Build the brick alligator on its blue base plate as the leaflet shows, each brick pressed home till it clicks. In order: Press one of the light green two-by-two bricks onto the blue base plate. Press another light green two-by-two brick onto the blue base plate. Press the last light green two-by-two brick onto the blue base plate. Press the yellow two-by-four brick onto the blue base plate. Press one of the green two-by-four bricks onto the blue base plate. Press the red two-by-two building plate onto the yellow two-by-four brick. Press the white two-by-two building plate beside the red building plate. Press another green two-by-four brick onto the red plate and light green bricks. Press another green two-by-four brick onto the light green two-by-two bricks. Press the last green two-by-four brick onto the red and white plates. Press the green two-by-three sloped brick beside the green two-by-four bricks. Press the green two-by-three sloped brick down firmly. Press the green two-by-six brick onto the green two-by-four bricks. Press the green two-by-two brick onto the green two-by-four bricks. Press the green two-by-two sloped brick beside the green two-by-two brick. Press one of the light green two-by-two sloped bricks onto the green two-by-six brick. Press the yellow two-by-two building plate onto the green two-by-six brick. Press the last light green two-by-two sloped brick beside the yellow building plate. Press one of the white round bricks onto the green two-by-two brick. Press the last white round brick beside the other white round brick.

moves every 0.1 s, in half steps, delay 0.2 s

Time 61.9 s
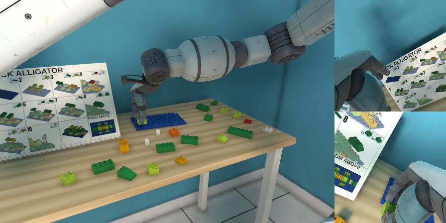C521 R477593477498600504467495594025t522536653i530581654m506582655e600523471 L397515419500600501553501415119t521514652i530370654m506370654e429518298

R545500605e547476521
R543504606498502501500e539478517
R541504605e534480514
R534504598e527480512
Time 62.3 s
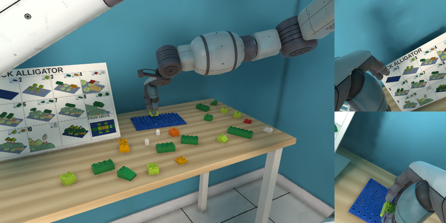C521 R486593495499600504467496594025t522536653i530581654m506582655e611518476 L397515419500600501553501415119t521514652i530370654m506370654e429518298

R529510581e518488509
R519520553e509498501
R509524527e501506497
R501518508
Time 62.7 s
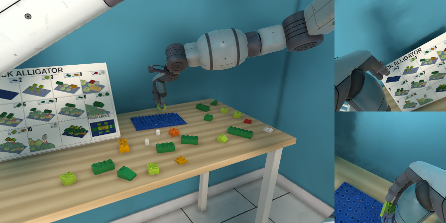C521 R495595517499600503468497595025t522536653i530581654m506582655e616514478 L397515419500600501553501415119t521514652i530370654m506370654e429518299

hold
R500500500
hold
hold
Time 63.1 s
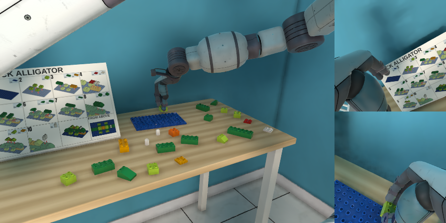C521 R496599521499600503468497595025t522536653i530581654m506582655e616515478 L397515419500600501553501415119t521514652i530370654m506370654e429518299

R500502500
hold
hold
R496500489504498501500
R495502478509496501500
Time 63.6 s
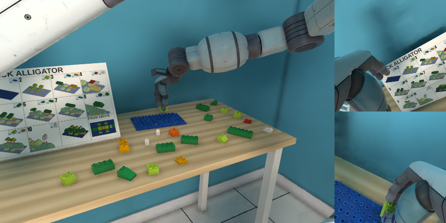C521 R496599521499600503468496595025t522536653i530581654m506582655e616515478 L397515419500600501553501415119t521514652i530370654m506370654e429518299

R496516480
R498526494m500489495
R499528498
R499522498
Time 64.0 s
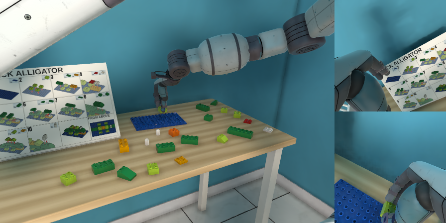C521 R495600518498600507466493594025t522536653i530581654m506582655e617517477 L397515419500600501553501415119t521514652i530370654m506370654e429518299

R499512498
R501506502
R501504502
R499504503
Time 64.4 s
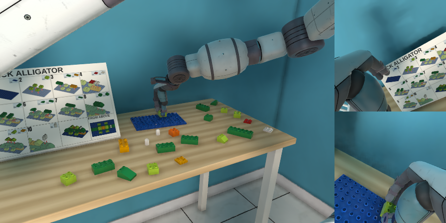C521 R495604518498600507466493594025t522536653i530581654m506581654e616519476 L397515419500600501553501415119t521514652i530370654m506370654e429518299

R501502502
R503502501
R502502499
R500504500
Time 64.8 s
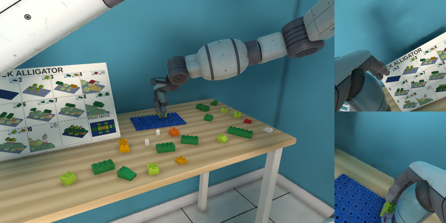C521 R495605518498600507466493594025t522536653i530581654m506581654e616519475 L397515419500600501553501415119t521514652i530370654m506370654e429518299

R498510501e494498500
R500516500
R500524500
R500530500
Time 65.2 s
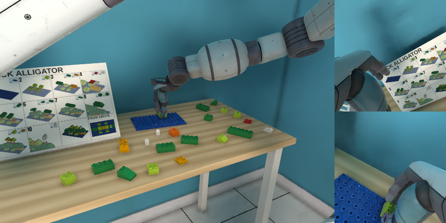C521 R495605518498600507466493594025t522536653i530581654m506581654e615519475 L397515419500600501553501415119t521514652i530370654m506370654e429518299

R499528498m500491497
hold
R500526500
hold
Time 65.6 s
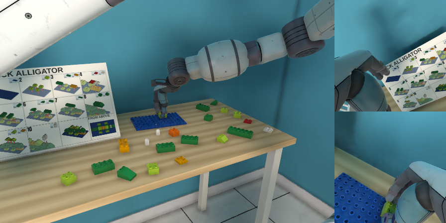C521 R495606518498600507466492594025t521536652i530581654m506582654e615519475 L397515418500600501553501415119t521514652i530370654m506370654e430518299

R500524500t502521494i500486496m501493498
R500512500t501507498i500495499m500498499
R499502498500500500500t500499500i500501500m499500500
R498500501m499500500
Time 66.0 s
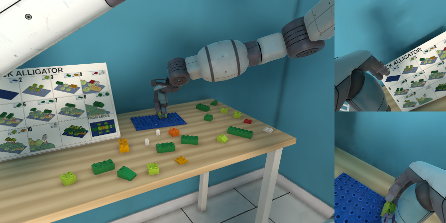C521 R495606518498600507466492594026t521536652i530581654m506582654e615519475 L397515418500600501553501415119t521514652i530370654m506370654e430518298

Rt500499500
R499498498i500501500m501501500
R499496498t500498500i500503500m501503500
R500494500t500493500i500507500m501508500
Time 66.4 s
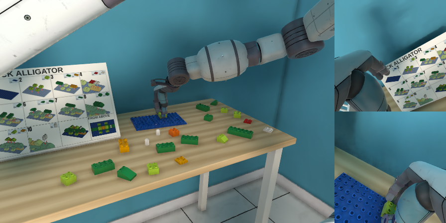C521 R495606519498600507466493594030t521533653i530583654m505583654e615520475 L397515419500600501553501415119t521514652i530370654m506370654e429518299

R500490500t500490500i500508500m500508500
R498474494t501493500i500505500e505486509
R490458482500498500500i500502500e504480511
R474458452500494500500t500499501e494488506
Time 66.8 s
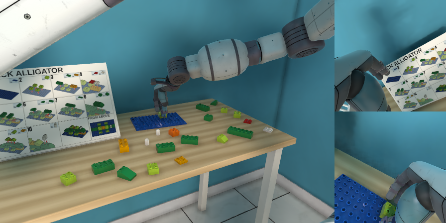C521 R495605518497600507466492594039t521529653i530588655m506589654e616519475 L397515419500600501553501415119t521514652i530370654m506370654e429518299

R456476418499490498500e478502497
R446490398499488498500e465512490
R441492397499486498500e460514488
R441492397497486499500e456514487
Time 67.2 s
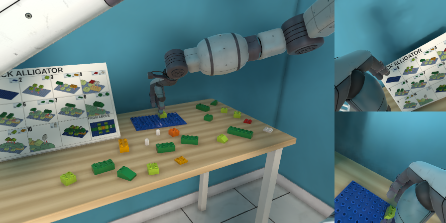C521 R490597509497600507463492592048t521524653i530592655m506592654e614517476 L397515419500600501553501415119t521514652i530370654m506370654e429518299

R442498395497488499500e453516484
R444498394497488499500e450518483
R443496397498486501500e447516479
R443498397498486501500e444516476
